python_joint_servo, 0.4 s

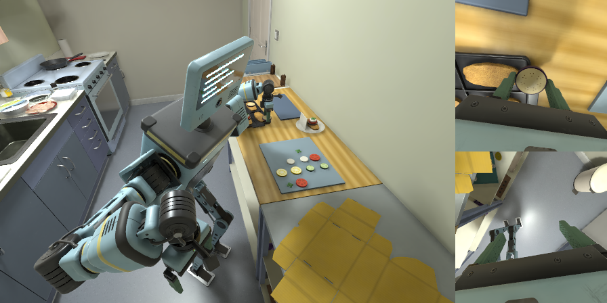R joints 156 77 -95 113 112 -115 41, 378 -411 256, 0 0 -100, 0 -100 0, 110. L joints -46 44 88 113 84 -103 14, 126 649 59, 1 -1 -100, 59 -81 1, 60. Torso joints 389. Base. Camera 613 -579 823, -43 65 -62, 86 52 -6
right.servo_j([2.726, 1.336, -1.664, 1.969, 1.949, -2.010, 0.711])
right.gripper.move(0.110)
left.servo_j([-0.804, 0.776, 1.544, 1.979, 1.464, -1.794, 0.238])
left.gripper.move(0.060)
torso.move(0.389)
base.move(0.000, 0.000, 0.000)

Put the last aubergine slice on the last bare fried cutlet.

right.servo_j([2.726, 1.335, -1.665, 1.968, 1.949, -2.010, 0.711])
left.servo_j([-0.826, 0.687, 1.582, 1.801, 1.423, -1.779, -0.035])
left.gripper.move(0.058)
